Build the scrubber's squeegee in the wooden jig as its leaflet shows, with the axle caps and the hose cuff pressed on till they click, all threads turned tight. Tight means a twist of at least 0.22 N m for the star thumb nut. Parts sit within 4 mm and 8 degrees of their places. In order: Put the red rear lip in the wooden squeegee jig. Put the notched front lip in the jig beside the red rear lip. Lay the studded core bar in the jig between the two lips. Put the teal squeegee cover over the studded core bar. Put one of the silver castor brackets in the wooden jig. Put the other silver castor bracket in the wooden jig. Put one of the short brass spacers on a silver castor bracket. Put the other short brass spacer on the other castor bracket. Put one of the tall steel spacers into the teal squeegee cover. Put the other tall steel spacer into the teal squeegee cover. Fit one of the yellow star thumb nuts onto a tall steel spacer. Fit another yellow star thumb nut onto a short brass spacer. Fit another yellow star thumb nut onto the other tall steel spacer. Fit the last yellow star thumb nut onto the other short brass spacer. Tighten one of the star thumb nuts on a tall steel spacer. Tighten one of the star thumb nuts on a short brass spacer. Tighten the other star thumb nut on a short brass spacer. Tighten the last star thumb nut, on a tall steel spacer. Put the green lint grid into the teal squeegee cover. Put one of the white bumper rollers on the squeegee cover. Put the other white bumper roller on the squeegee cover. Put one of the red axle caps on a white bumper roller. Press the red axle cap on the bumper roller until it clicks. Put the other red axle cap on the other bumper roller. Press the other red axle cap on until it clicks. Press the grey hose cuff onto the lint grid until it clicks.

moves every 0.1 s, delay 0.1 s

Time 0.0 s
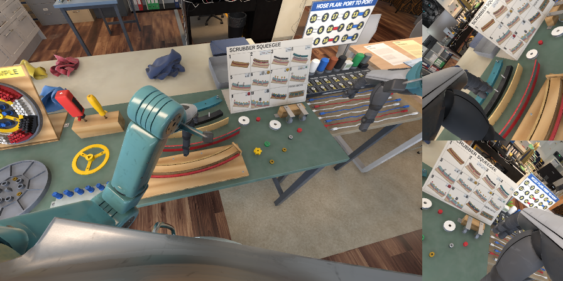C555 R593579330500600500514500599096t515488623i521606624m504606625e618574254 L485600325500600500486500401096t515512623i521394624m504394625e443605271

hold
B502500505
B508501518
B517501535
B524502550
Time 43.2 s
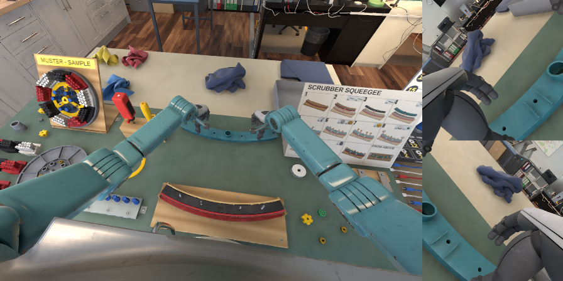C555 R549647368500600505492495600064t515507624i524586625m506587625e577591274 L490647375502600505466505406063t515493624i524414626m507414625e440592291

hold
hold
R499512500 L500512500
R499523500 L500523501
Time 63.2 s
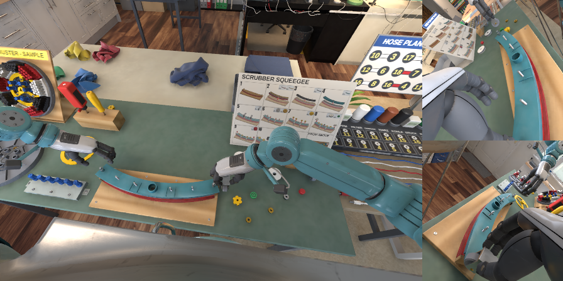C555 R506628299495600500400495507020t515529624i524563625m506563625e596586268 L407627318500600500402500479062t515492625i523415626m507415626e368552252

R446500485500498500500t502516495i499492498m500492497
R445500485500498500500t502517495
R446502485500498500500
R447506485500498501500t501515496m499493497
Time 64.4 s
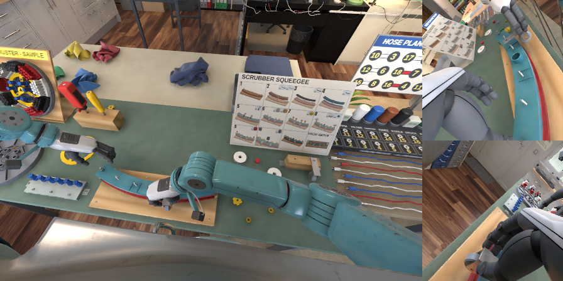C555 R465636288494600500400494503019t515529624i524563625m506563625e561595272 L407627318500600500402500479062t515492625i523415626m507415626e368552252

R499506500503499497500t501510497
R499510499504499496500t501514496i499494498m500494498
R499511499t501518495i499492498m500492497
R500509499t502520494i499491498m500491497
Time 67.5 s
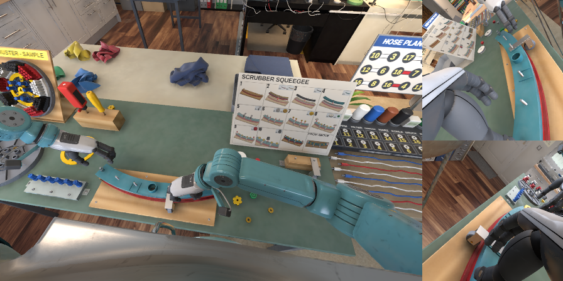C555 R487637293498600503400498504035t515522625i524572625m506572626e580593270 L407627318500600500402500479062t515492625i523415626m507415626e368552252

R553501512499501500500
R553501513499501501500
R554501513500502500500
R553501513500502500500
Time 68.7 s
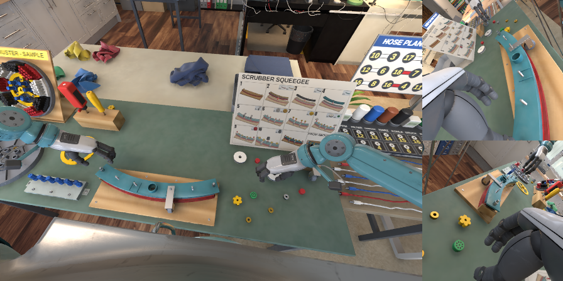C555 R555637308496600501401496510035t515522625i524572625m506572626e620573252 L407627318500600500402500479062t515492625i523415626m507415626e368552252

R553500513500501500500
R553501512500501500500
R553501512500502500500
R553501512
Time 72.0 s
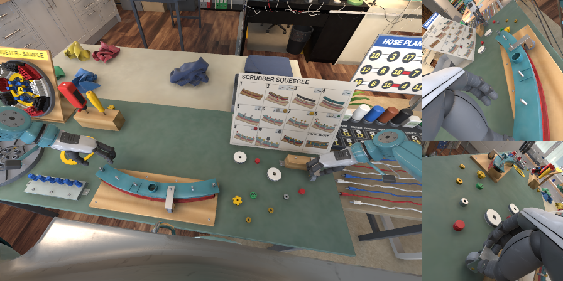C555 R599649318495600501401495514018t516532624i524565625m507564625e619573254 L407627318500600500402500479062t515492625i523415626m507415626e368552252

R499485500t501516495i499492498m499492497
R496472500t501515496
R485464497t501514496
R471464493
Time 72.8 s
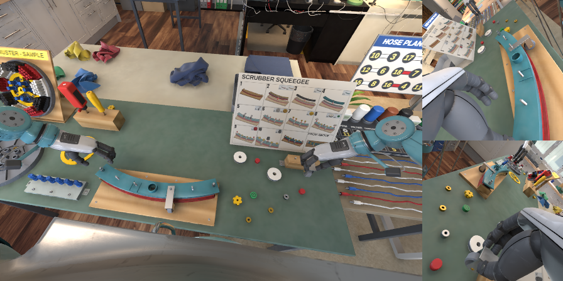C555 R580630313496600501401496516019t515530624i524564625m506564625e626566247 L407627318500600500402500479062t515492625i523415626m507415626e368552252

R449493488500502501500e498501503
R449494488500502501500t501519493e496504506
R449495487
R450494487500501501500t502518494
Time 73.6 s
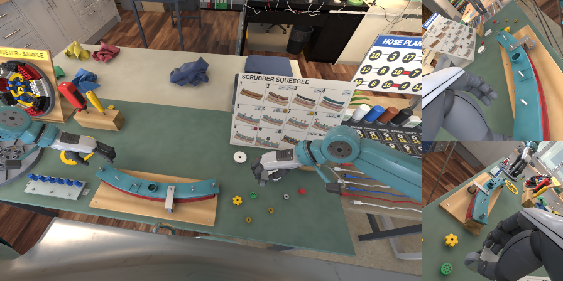C555 R537625303495600501402495520019t515531624i524564625m507564625e617574257 L407627318500600500402500479062t515492625i523415626m507415626e368552252

R450495487t502522493
R449495487500502501500t502523492i499489497m499489496
R449495487
R451494488t502522492
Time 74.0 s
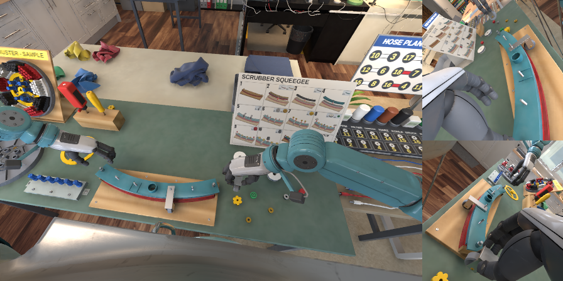C555 R515623298495600501403495523018t515531624i524564625m507564625e604582265 L407627318500600500402500479062t515492625i523415626m507415626e368552252

R458495490500501500500t502520493i498490497m499489496
R468496492500502500500t502519494i498491497m499490496
R483498496t502518494i498492497m499491496
Rt502517495
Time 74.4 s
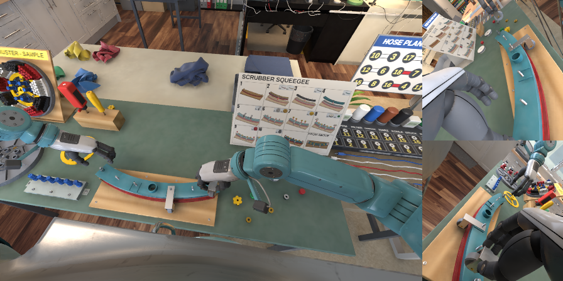C555 R499621294495600501403495525019t515531624i524564625m506564625e593587270 L407627318500600500402500479062t515492625i523415626m507415626e368552252

R500500500m500492497
Rt502520493i499490497m500491496
Rt502522492i499489497m500490496 B500501500
B499507500
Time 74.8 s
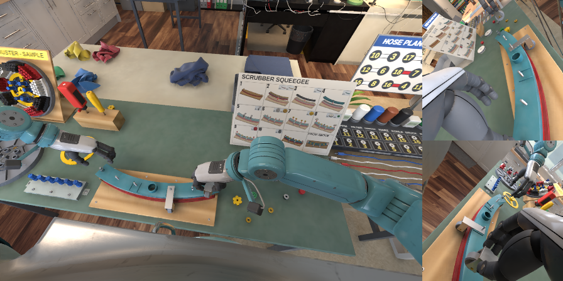C555 R498621294495600501403495525019t515530624i524564625m506564625e592587270 L407627318500600500402500479062t515492625i523415626m507415626e368552252

B497517500
B495530500
B494541500
Rt502520493i499490497 B493550501
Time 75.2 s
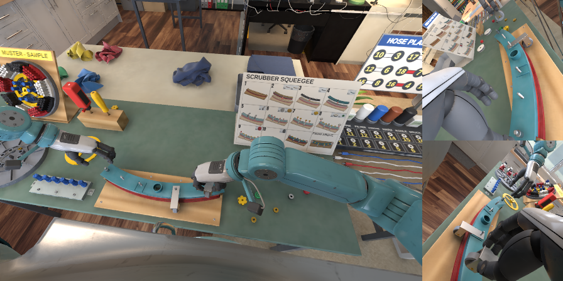C555 R498621294495600501403495525018t515531624i524564625m506564625e589587270 L407626318500600500402500479062t515492625i523415626m507415626e364552252

B491557501
Rt502519493i498491497m500491496 B491561500
B491562500
Rt502519494 B491560501
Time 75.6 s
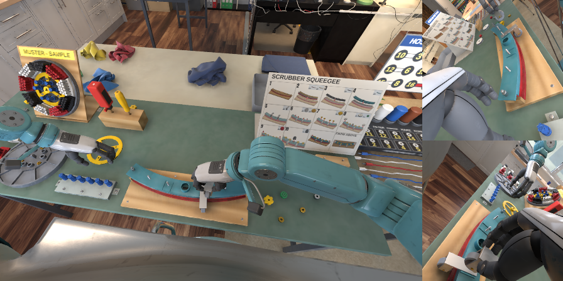C555 R498621294495600501403495525019t515531624i524564625m507564625e589587270 L407627318500600500402500479062t515492625i523415626m507415626e364552253

Rt502521493i499490497m499490496 B491556501
Rt502523492i499489497m499489496 B492550500
B494542500
B495531500
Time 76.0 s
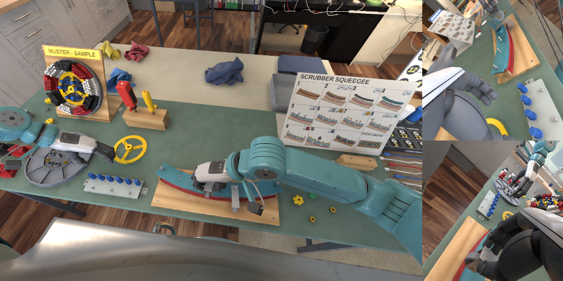C555 R499621294495600501403495525018t515531624i524564625m506564625e591587270 L407627318500600500402500479062t515492625i523415626m507415626e366552253

Rt502522492 B497519500
Rt502520493i499490497m499490496 B499508500
Rt502519494
hold
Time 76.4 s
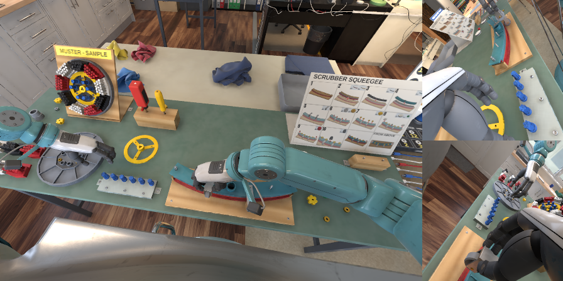C555 R499621294495600501403495525019t515531624i524564625m506564625e593587270 L407627318500600500402500479062t515492625i523415626m507415626e368552253

Rt501518494i498491497m500491496
hold
Rt501518494
Rt502519494
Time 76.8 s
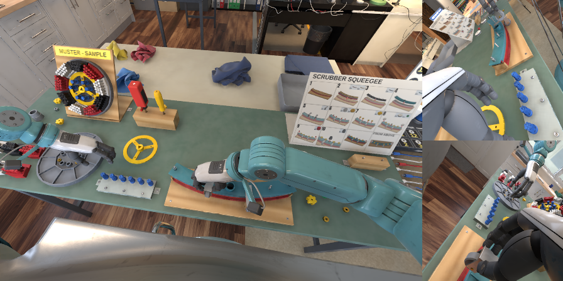C555 R498621294495600501403495525019t515530624i524564625m506564625e593587270 L407627318500600500402500479062t515492625i523415626m507415626e368552252

Rt502520493i499490497m499490496
hold
hold
R500515500 L514500500
R500530501 L529500501
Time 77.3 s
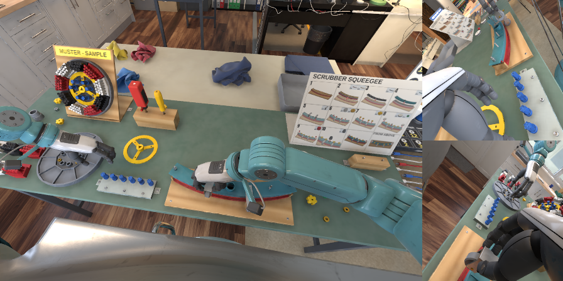C555 R498623294495600501403495525019t515530624i524564625m506564625e593587269 L409627318500600500402500479062t515492625i523415626m507415626e368553253

R500535500 L541500501
R500531500 L547499501
R500519500 L550500501
L550500501
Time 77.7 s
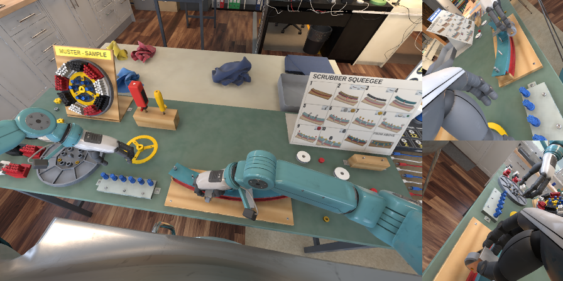C555 R498636294495600501403495525019t515530624i524564625m506564625e592591265 L428627318500600500402500479062t515492625i523415626m507415626e371562256

L550500501
L550499500
L551499501
L551500501
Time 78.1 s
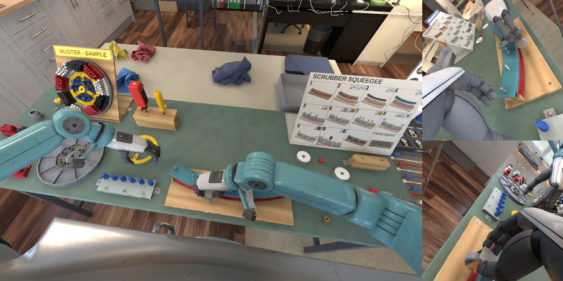C555 R498636294495600501403495525019t515530624i524564625m506564625e592591265 L450627319500600500402500479062t515492625i523415626m507415626e380575262

L550500501
L548500500
L541499500
L531499500
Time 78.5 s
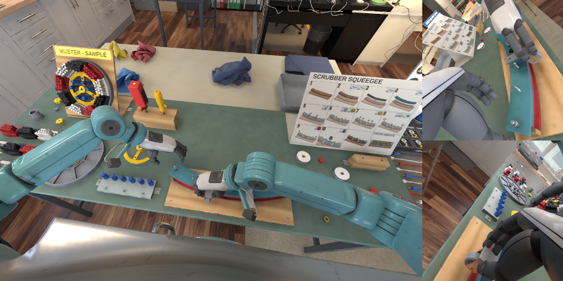C555 R498636294495600501403495525019t515530624i524564625m506564625e592591265 L469627319500600500402500479062t515492625i523415626m507415626e392586270

L517500500
R499500500
hold
hold
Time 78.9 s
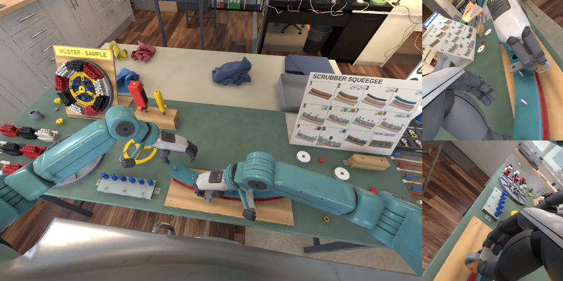C555 R498636294495600501403495525019t515530624i524564625m506564625e592591265 L474627319500600500402500479062t515492625i523415626m507415626e395587272

R500506499503500499500
R500512497505500498500
R500513497 L500500500
R500510499
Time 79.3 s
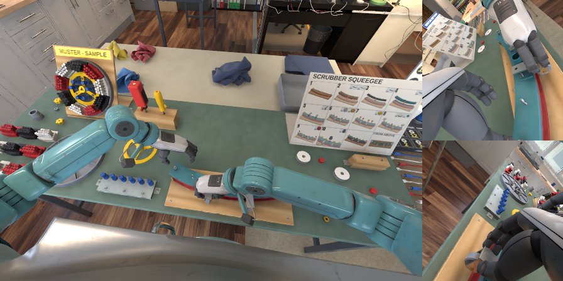C555 R498640293497600505403496525019t515530624i524564625m506564625e591593263 L474627319500600500402500479062t515492625i523415626m507415626e395587272

hold
R500502500
hold
hold
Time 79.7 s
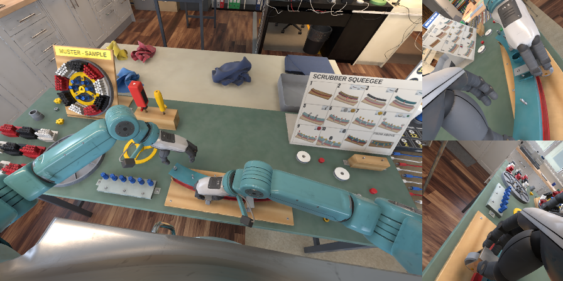C555 R498642293497600505403496525019t515530624i524564625m506564625e591593263 L474627319500600500402500479062t515492625i523415626m507415626e395587272

R500504500
R500508500
R500510500
R500510500t501515495i499493498m500493497
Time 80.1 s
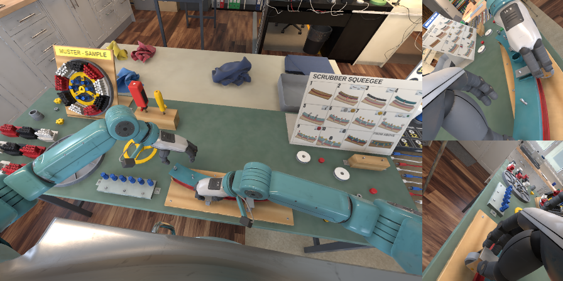C555 R498644293497600505403496525019t515530624i524564625m506564625e591594262 L474627319500600500402500479062t515492625i523415626m507415626e395587272

R500506500t500505499i500498499m500498499
Rt500499500i500501500m500501500
Rt500499500i500501500m500501500
Rt500499500i500502500m500502500
Rt500498500i500502500m500502500
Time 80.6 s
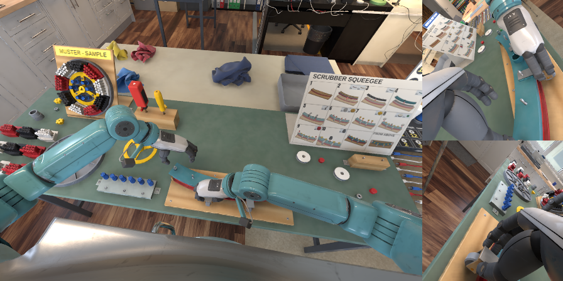C555 R498646293497600505403496525024t515528624i524566625m506566625e591594262 L474627319500600500402500479062t515492625i523415626m507415626e395587272

Rt500494500i500505500m500505500
hold
hold
hold
hold
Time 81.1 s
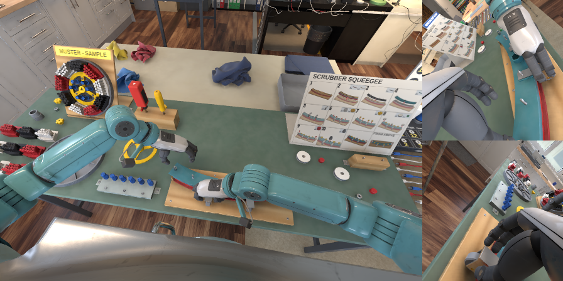C555 R498646293497600505403496525034t515522624i524571625m506571625e591594262 L474627319500600500402500479062t515492625i523415626m507415626e395587272

Rm501500500
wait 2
R500493500
R500486500
R500484500
R500487500
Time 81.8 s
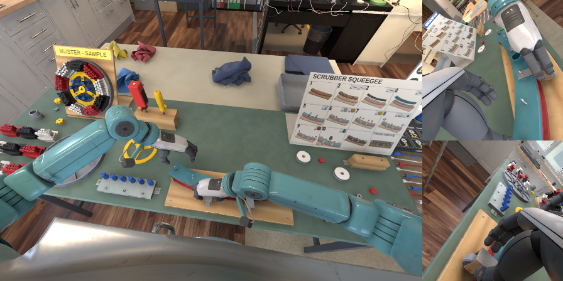C555 R498642293497600505403496525034t515522624i524571625m507571625e591593263 L474627319500600500402500479062t515492625i523415626m507415626e395587272

R499492500
R500497500
R500499500
hold
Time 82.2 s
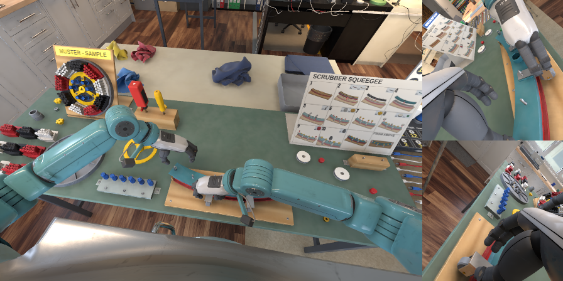C555 R498639293497600505403496525034t515522624i524571625m507571625e592593263 L474627319500600500402500479062t515492625i523415626m507415626e395587272

hold
Rt500496501i499506502m499496498
Rt500486502i497517503m498483487
Rt500475500i494527500m499474468
Rt500472498i493526497m500479459
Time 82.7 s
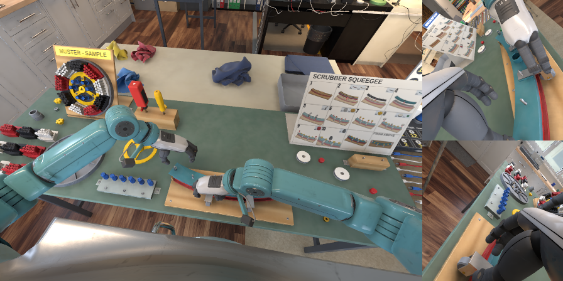C555 R498639293497600505403496525047t515509626i521589628m505552609e591593263 L474627319500600500402500479062t515492625i523415626m507415626e395587272

Rt500479497i494517496m501490469
Rm501500483
Rm501500492
hold
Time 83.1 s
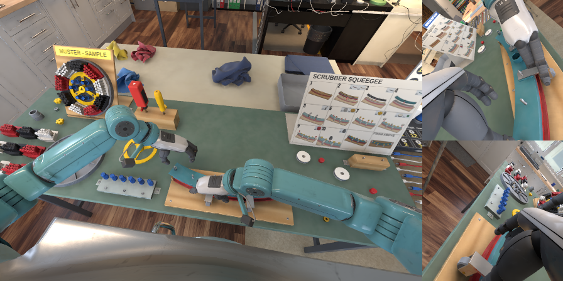C555 R498639293497600505403496525072t515488623i515606624m506544576e592593263 L474627319500600500402500479062t515492625i523415626m507415626e395587272

R502499500t501502501i500498501
R513497498500501500500t501508501i500492501m500500499
R526496497500503500500t500511501i499489501
R535497496500509500500t500513501i500488500
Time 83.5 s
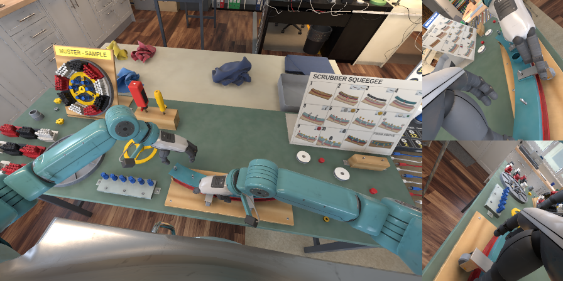C555 R504638293497600506404495527061t515494624i515597625m506543574e597591261 L474627319500600500402500479062t515492625i523415626m507415626e395587272

R539498495499514500500i500487491
R544499494499517499500i500487485
R548499494499518499500t500501497i501489484
R551500493499517500500t500505493i501490491
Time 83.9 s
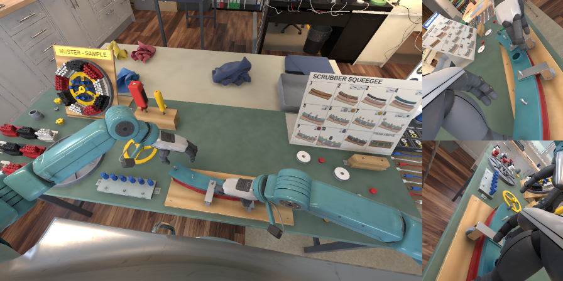C555 R522637290499600505413496548042t515504625i516579611m506543574e610588248 L474627319500600500402500479062t515492625i523415626m507415626e395587272

R553500493499515500500t500510486i501490497
R553501493499515499500t501511484i501494500
R553501493499515499500t501510488i501496500
R552500493499515500500t501509494
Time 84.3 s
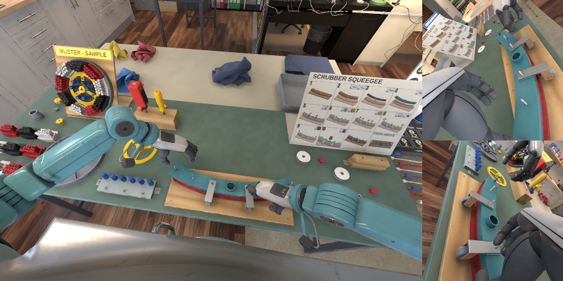C555 R545637287500600504426497567025t516517608i517570608m506543574e624576233 L474627319500600500402500479062t515492625i523415626m507415626e395587272

R553500494499515500500t500507499
R553500494499515500500t500504499i501493497m500500499
R553501493499515500500t500498500i500499500m499500500
R553502493499516500500t500502500
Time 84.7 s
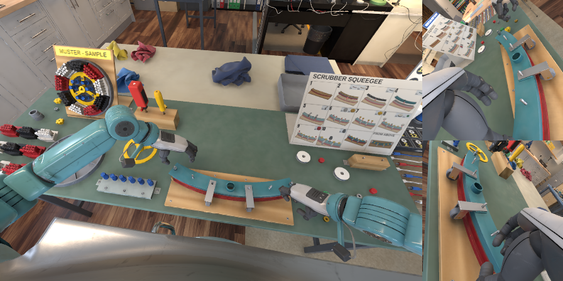C555 R568637284500600502442498582017t517523606i518565607m506543574e632559222 L474627319500600500402500479062t515492625i523415626m507415626e395587272

R552503494499517500500t501508498i501495498m500500499
R549506494499517500500t500501500i499501500m501500500
R545510495499517500500t501500500
R540517495499513500500t500498501m500500501
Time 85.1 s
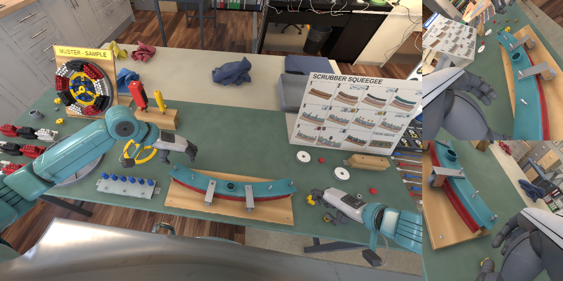C555 R589640282500600501464499593015t517526606i517567607m507543574e635545218 L474627319500600500402500479062t515492625i523415626m507415626e395587272

R535523495499508500500
R524528496i500501500
R513527498
R505517499
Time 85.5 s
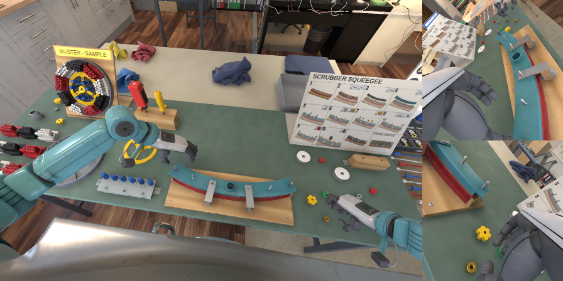C555 R599651280499600500471500596016t517525607i517568608m506543574e634549217 L474627319500600500402500479062t515492625i523415626m507415626e395587272

R501506500
hold
hold
hold
hold
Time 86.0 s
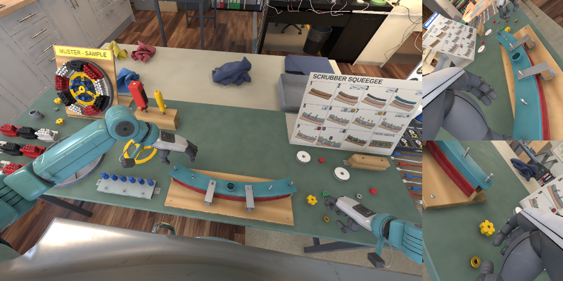C555 R600652280500600500471500596016t517525607i517569608m506543574e634551217 L474627319500600500402500479062t515492625i523415626m507415626e395587272

Re499503496
hold
Re498505491
R500500501e497508488
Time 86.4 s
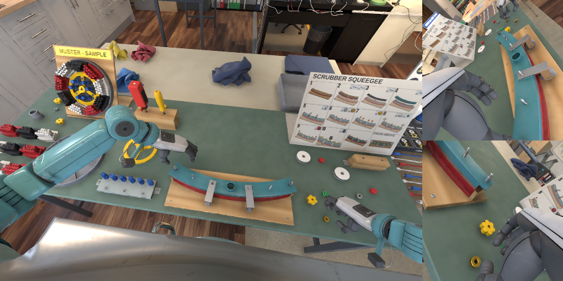C555 R600652280500600500471500596016t517525607i517569608m506543574e634552215 L474626319500600500402500479062t515492625i523415626m507415626e395587272

Re496509487
Re496509488
Re495510487
Re494511484
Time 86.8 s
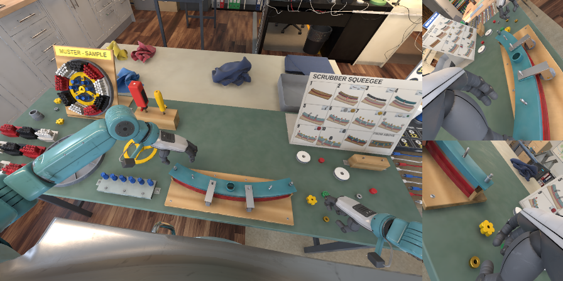C555 R600652280500600500471500596016t517525607i517569608m506543574e632556210 L474627319500600500402500479062t515492625i523415626m507415626e395587272

Re492514485
Re490516483
Re488518481
R501500500e485521480
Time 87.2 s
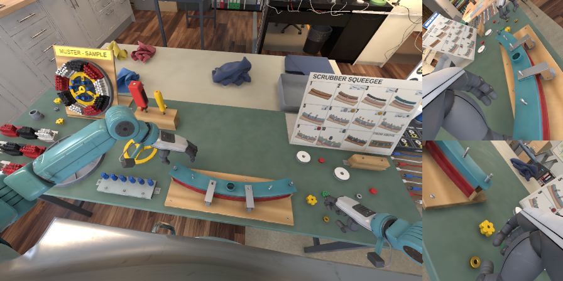C555 R600652280500600500471500596016t517525607i517569608m506543574e628563203 L474627319500600500402500479062t515492625i523415626m507415626e395587272

Re482524479
Re477528478
Re471532479
Re466535481
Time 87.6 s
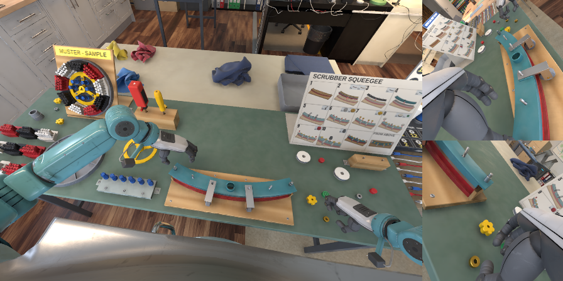C555 R600652280500600500471500596016t517525607i517569608m506543574e618574194 L474627319500600500402500479062t515492625i523415626m507415626e395587272

Re462537484
Re458538489
Re456535495
Re469523499
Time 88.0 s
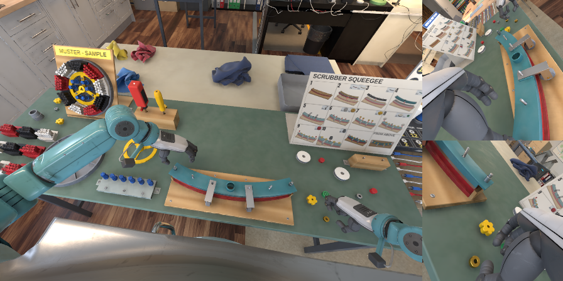C555 R600652280500600500471500596016t517525607i517569608m506543574e601589189 L474626319500600500402500479062t515492625i523415626m507415626e395587272

hold
hold
R500500500
hold
